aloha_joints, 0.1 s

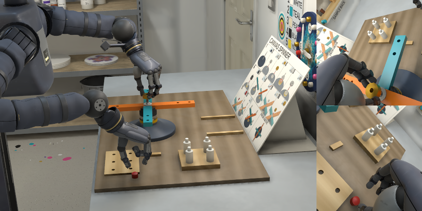R joints -47 73 33 128 62 -49 16, 397 -374 910, 0 0 -100, 96 27 0, 19, tips 15 23 124, 15 70 125, 6 44 75, -10 40 67, -22 39 59. L joints 75 23 -78 118 52 -76 49, 444 -57 997, 2 -1 -100, -71 70 -2, 22, tips 15 -27 125, 24 -64 125, 6 -64 126, -10 -43 56, -22 -42 50. Torso joints 709. Base. Camera 408 -1687 1569, 4 93 -35, 100 -6 -4
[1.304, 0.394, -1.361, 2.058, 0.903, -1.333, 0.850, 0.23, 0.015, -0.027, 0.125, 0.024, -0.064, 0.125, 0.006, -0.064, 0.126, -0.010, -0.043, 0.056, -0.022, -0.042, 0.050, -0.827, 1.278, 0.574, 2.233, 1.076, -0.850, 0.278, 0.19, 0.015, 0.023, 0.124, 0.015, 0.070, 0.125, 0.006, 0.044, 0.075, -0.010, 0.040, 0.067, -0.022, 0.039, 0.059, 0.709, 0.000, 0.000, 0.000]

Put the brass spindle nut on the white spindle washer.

[1.283, 0.395, -1.376, 2.055, 0.875, -1.318, 0.850, 0.08, 0.016, -0.041, 0.121, 0.023, -0.057, 0.124, 0.006, -0.059, 0.123, -0.010, -0.044, 0.055, -0.022, -0.042, 0.050, -0.827, 1.277, 0.575, 2.233, 1.077, -0.850, 0.276, 0.20, 0.015, 0.023, 0.124, 0.015, 0.070, 0.126, 0.005, 0.044, 0.074, -0.010, 0.040, 0.067, -0.022, 0.039, 0.059, 0.709, 0.000, 0.000, 0.000]
